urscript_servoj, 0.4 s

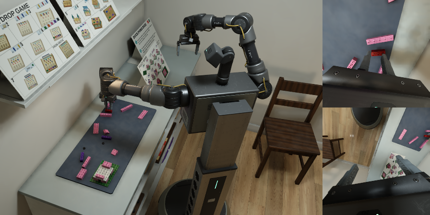R joints 155 -14 -133 84 -25 67 -155, 453 61 1299, 0 0 -100, 0 100 0, 110. L joints 78 58 -96 66 -73 1 60, 511 567 866, -1 -1 -100, 62 78 -1, 29. Torso joints 787. Base. Camera -1102 649 2266, 73 -21 -66, -22 -97 6
servoj([2.7022, -0.2468, -2.3154, 1.4621, -0.4355, 1.1711, -2.7045]) # right
rq_move(0) # right
servoj([1.3548, 1.0205, -1.6697, 1.1549, -1.2714, 0.0165, 1.0409]) # left
rq_move(187) # left
set_torso([0.787])
set_base([0.000, 0.000, 0.0000])

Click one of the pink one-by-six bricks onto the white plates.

servoj([1.3763, 0.7261, -1.7531, 0.6326, -1.2679, 0.1657, 0.8220]) # left
set_base([0.000, 0.000, -0.0001])
